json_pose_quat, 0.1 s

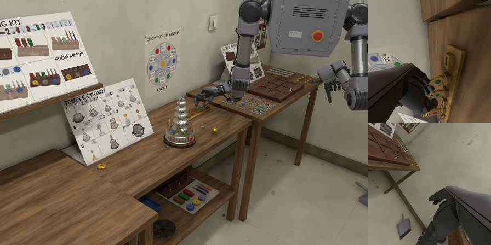R 308 -283 188, 12 -38 -92, 92 -30 25, 96, tips 15 -12 123, 26 105 124, 5 106 125, -16 106 122, -40 102 103. L 284 436 55, -71 48 -53, -54 -84 -3, 18, tips 16 -30 124, 22 -63 125, 5 -64 126, -11 -40 66, -27 -38 60. Base. Camera -1585 289 888, 89 11 -45, 15 -99 5
{"right": {"position": [0.308, -0.283, 0.188], "rotation": [0.194, 0.804, 0.559, -0.058], "gripper": 0.096, "thumb": [0.015, -0.012, 0.123], "index": [0.026, 0.105, 0.124], "middle": [0.005, 0.106, 0.125], "ring": [-0.016, 0.106, 0.122], "little": [-0.040, 0.102, 0.103]}, "left": {"position": [0.284, 0.436, 0.055], "rotation": [0.150, -0.839, 0.241, 0.464], "gripper": 0.018, "thumb": [0.016, -0.030, 0.124], "index": [0.022, -0.063, 0.125], "middle": [0.005, -0.064, 0.126], "ring": [-0.011, -0.040, 0.066], "little": [-0.027, -0.038, 0.060]}, "base": [0.000, 0.000, 0.000]}

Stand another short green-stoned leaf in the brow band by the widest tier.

{"left": {"position": [0.285, 0.436, 0.049], "rotation": [0.150, -0.840, 0.242, 0.462], "thumb": [0.015, -0.029, 0.125], "index": [0.022, -0.063, 0.126], "middle": [0.005, -0.063, 0.126]}}
